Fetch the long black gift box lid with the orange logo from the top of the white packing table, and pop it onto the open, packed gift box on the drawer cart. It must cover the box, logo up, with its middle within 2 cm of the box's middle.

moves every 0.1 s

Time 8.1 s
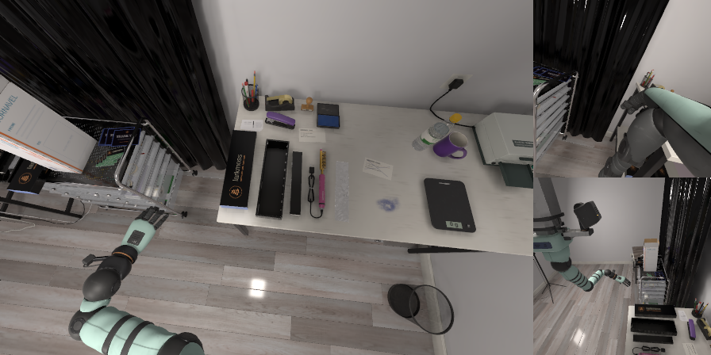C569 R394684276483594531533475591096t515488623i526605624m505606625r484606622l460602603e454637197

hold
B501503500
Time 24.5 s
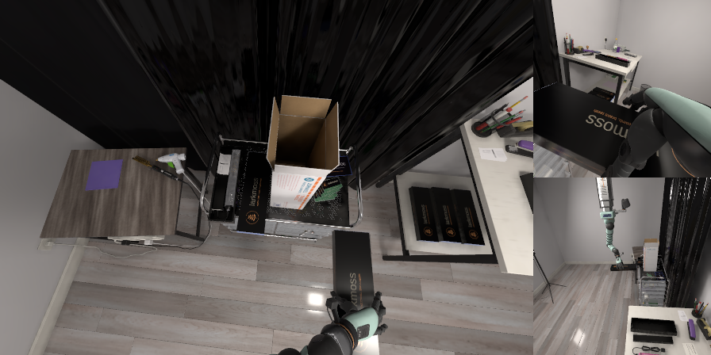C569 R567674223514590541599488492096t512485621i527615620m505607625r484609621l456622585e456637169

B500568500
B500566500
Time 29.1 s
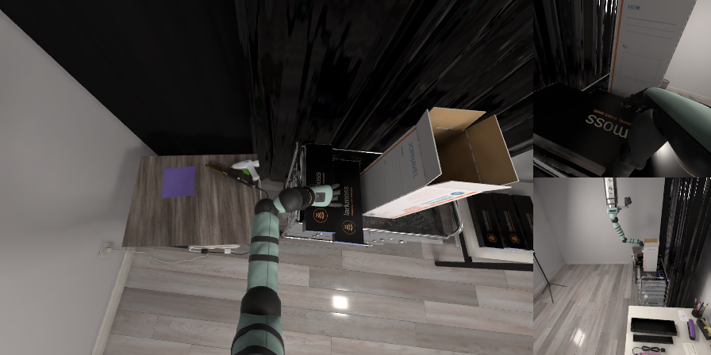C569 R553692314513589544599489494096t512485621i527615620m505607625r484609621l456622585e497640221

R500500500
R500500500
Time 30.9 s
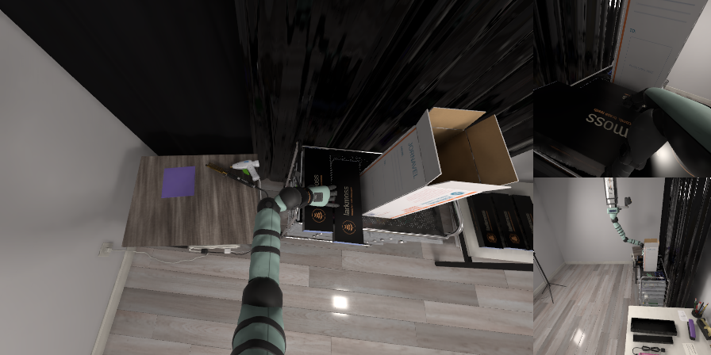C569 R553703315512592538599489495096t513485621i527615620m505608625r484609621l456622585e498638226

R500502500
hold
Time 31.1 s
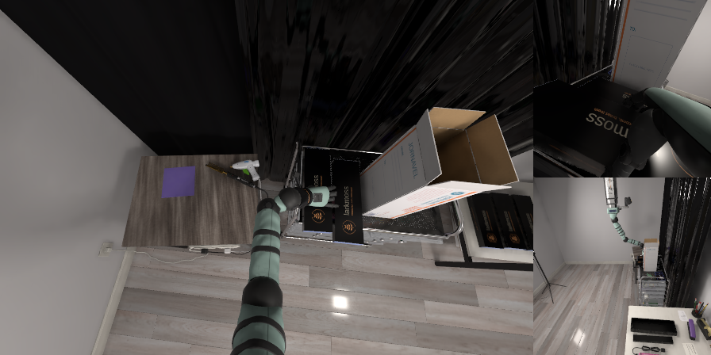C569 R553703315512592538599489494096t512485621i527615620m505608625r484608621l456622585e498638226

hold
Rt499495499m500508498r499509496
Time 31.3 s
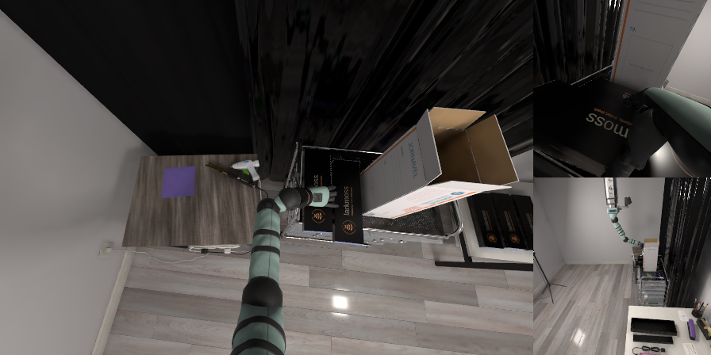C569 R553703315512592538599489494096t512485621i527615620m505608625r484608621l456622585e498638226

Rt500499500m500510497
Rm500510497r499510496
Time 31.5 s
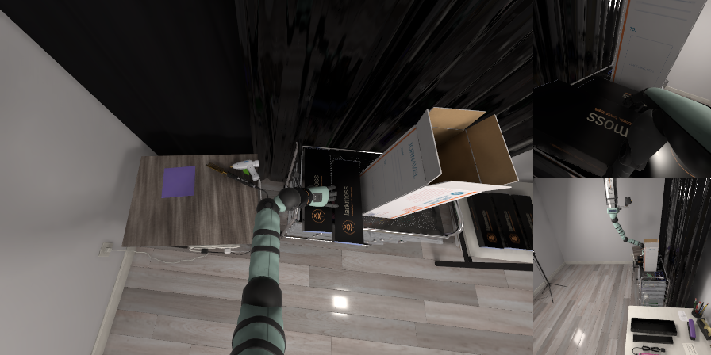C569 R553703315512591538599489494096t512483620i527615620m505614623r483615618l456622585e498638226

hold
Rm500501501r500501500
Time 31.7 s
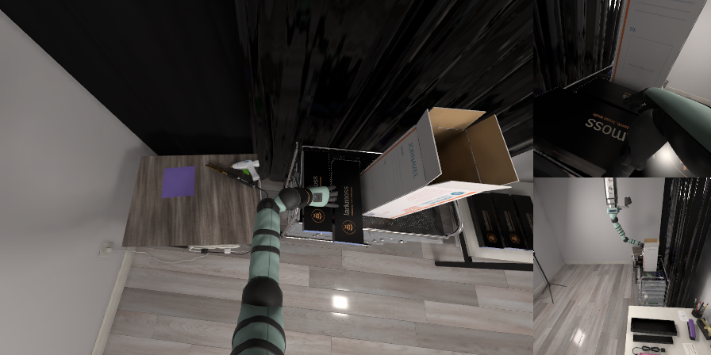C569 R553703315513591538599489494096t512484621i527615620m505619623r483619617l456622585e498638226

Rm500498501r500498501
Rm500498501
hold
Rm500499501
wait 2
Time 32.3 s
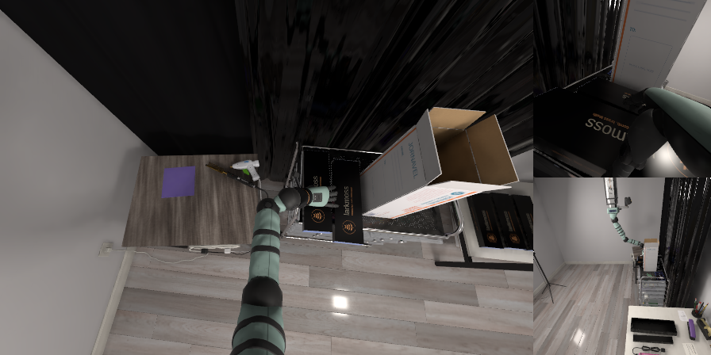C569 R553703315513591538599489494096t512484621i527615620m505616624r483618618l456622585e498638226

R500494500
R500488500
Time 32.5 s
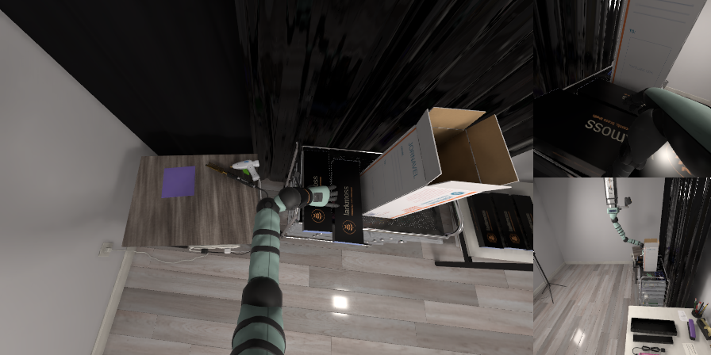C569 R553701315513591539599489494096t512484621i527615620m505616624r483618618l456622585e498638226

R506488501500500499500
R512490501502500498500
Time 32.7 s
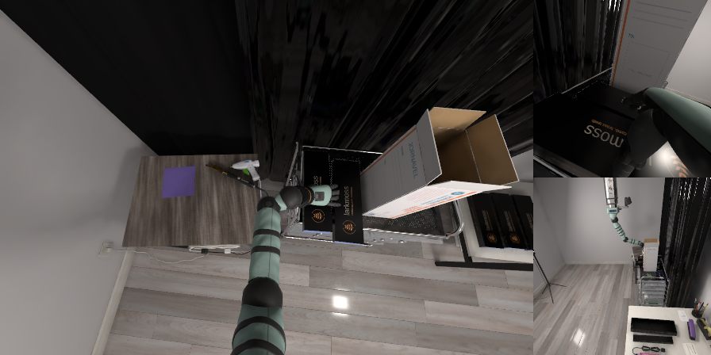C569 R555699316514591539599488494096t512484621i527615620m505616624r483618618l456622585e498638226

R518493501504500496500
R519497501505499495500
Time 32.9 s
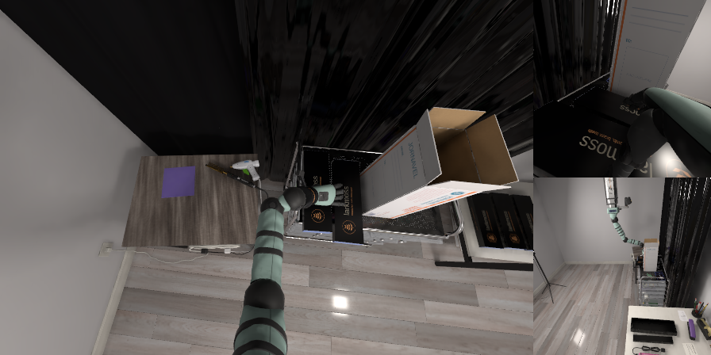C569 R559698316516589542599485494096t512484621i527615620m505616624r483618618l456622585e499638225

R520497501506499495500
R519498501505499495500
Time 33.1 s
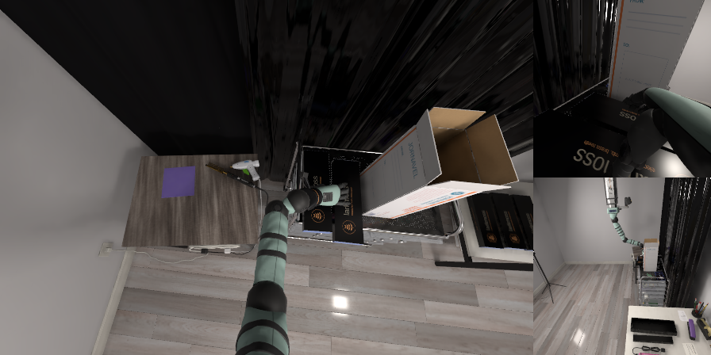C569 R564697316519587546598481494096t512484621i527615620m505616624r483618618l456622585e500639223

R517503501
R513508501501500499500
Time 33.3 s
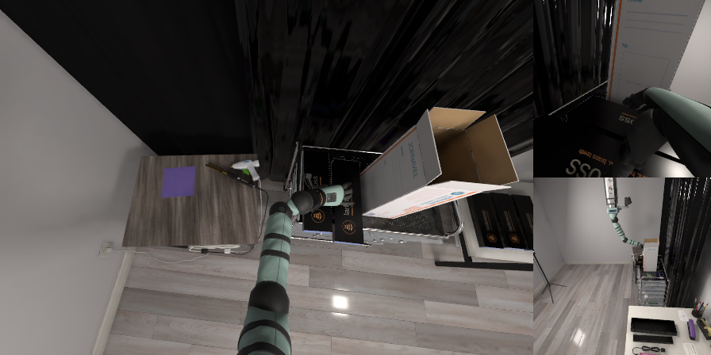C569 R567698317521586547598480494096t512484621i527615620m505616624r483618618l456622585e501639223

R508511500
R503511500
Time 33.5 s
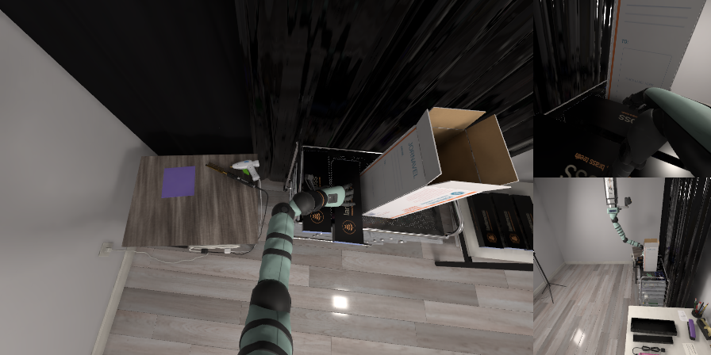C569 R569700317521586547598479494096t512484621i527615620m505616624r483618618l456622585e502638224

R501509501
R500507500
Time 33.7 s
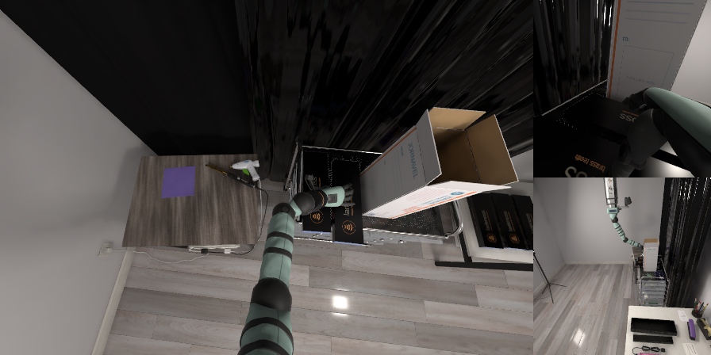C569 R569701317521586547598480494096t513483620i527615620m505616624r483618618l456622585e503638225

Rt500500501
hold
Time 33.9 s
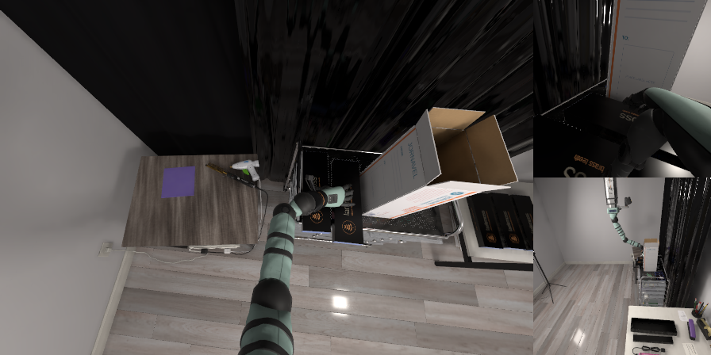C569 R569702317520586548598480494096t514483621i527615620m505616624r483618618l456622585e503638225

hold
hold
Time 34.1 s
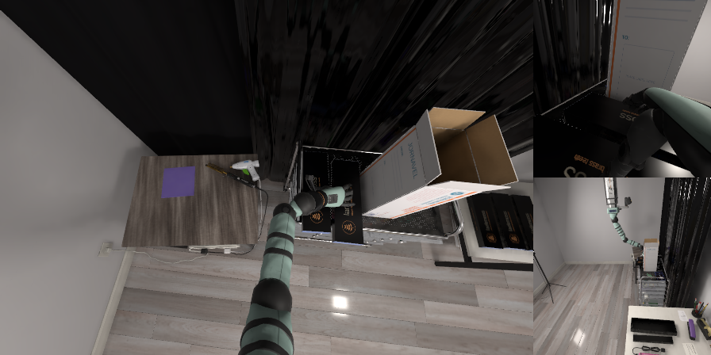C569 R569702317520586548598481494096t514483621i527615620m505616624r483618618l456622585e503638225

R498492498
R498478495
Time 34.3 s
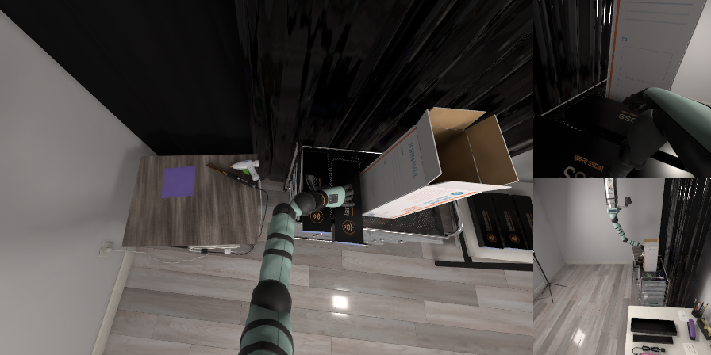C569 R569701317520586547598481494096t513483621i527615620m505616624r483618618l456622585e503638224

R499466489
R499464479
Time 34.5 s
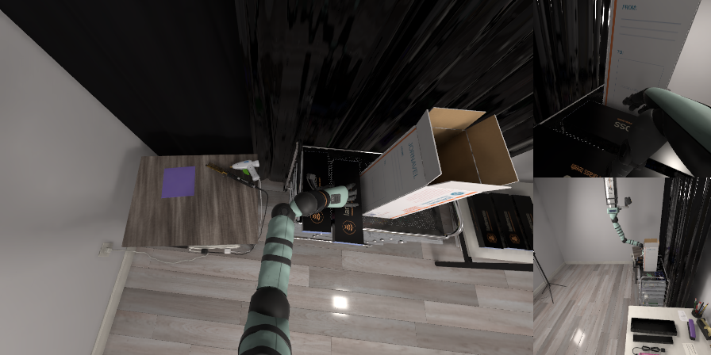C569 R568691313521586547598480494096t513483621i527615620m505616624r483618618l456622585e502640220

R498472467500500501500
R498481458499500502500
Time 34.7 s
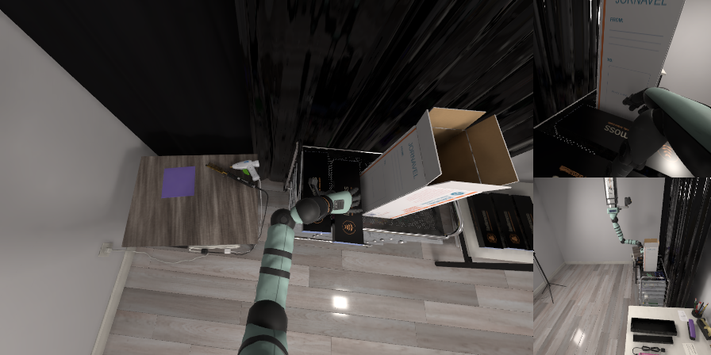C569 R568685305520586547598481494096t513483621i527615620m505616624r483618618l456622585e500643213

R498486454499501503500
R498488455499501504500
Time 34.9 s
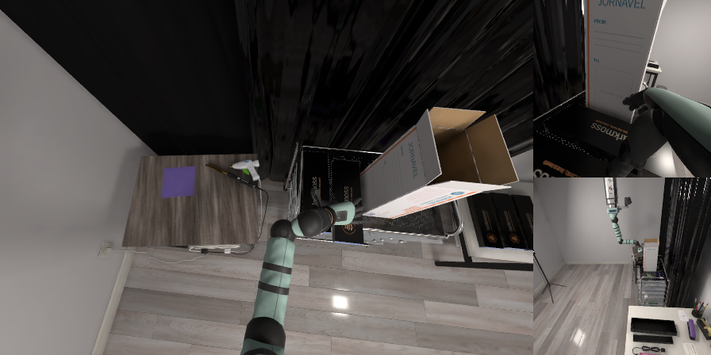C569 R567682295518587546598483494096t513483621i527615620m505616624r483618618l456622585e499645205

R498489459499500504500
R498491463499500503500
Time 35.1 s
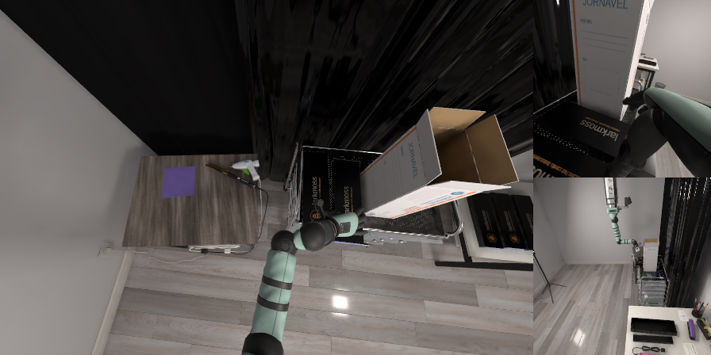C569 R567680288516588546599486494096t513483621i527615620m505616624r483618618l456622585e498646197

R498492470499500502500
R499494475
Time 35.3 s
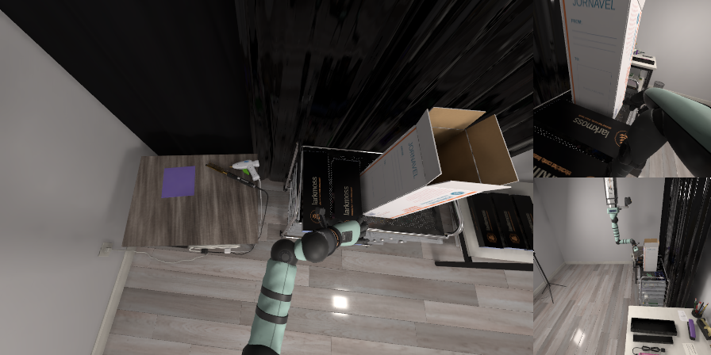C569 R566679281514588545599487494096t513483621i527615620m505616624r483618618l456622585e497647192

R500497486
R500499496
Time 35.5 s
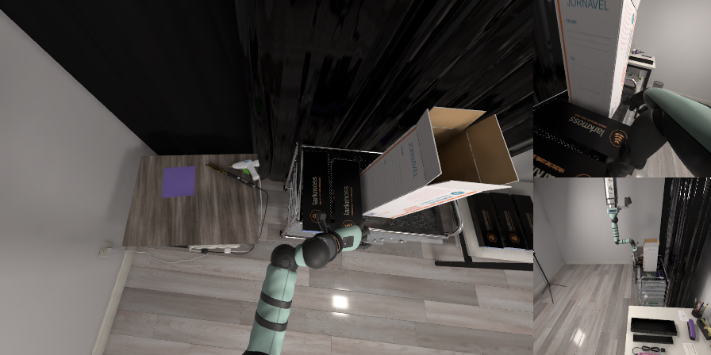C569 R566678277514588545599487494096t513483621i527615620m505616624r483618618l456622585e496647189

hold
hold
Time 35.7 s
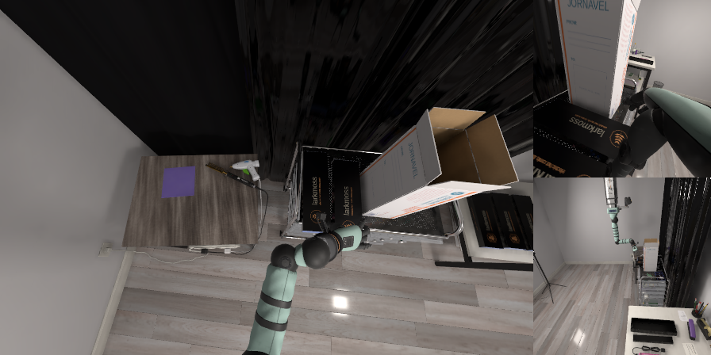C569 R566678277514588545599487494096t513483621i527615620m505616624r483618618l456622585e496647189

hold
hold
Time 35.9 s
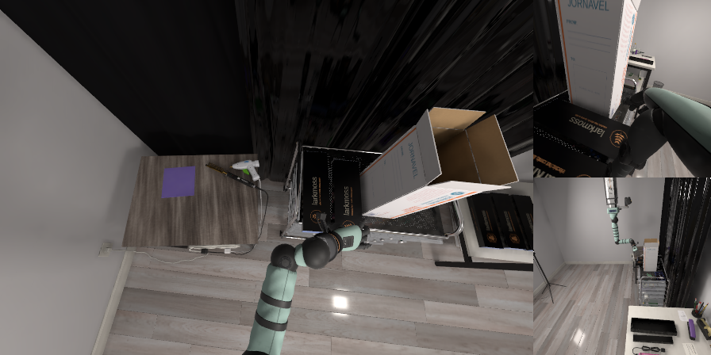C569 R566678277514588545599487494096t513483621i527615620m505616624r483618618l456622585e496647189

hold
hold
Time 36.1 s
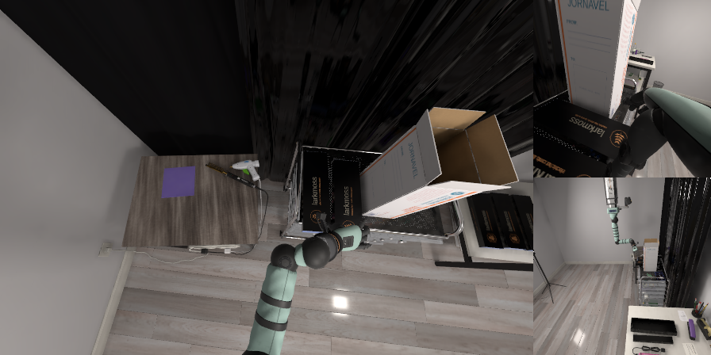C569 R566678277514588545599487494096t513483621i527615620m505616624r483618618l456622585e496647189

hold
hold
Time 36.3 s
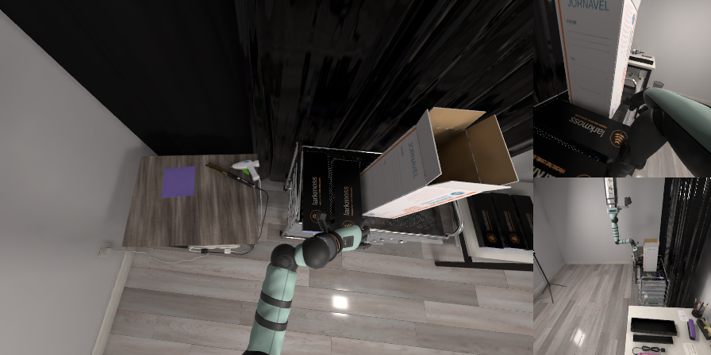C569 R566678277514588545599487494096t513483621i527615620m505616624r483618618l456622585e496647189

done
